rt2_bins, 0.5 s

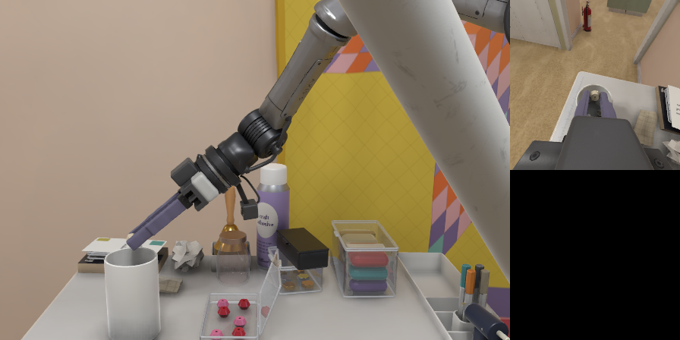R 560 191 153, 39 67 -63, 86 -51 -1, 18. Camera -128 531 425, 75 -62 -22, -63 -77 0

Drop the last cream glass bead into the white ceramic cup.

0 131 132 117 128 128 128 255
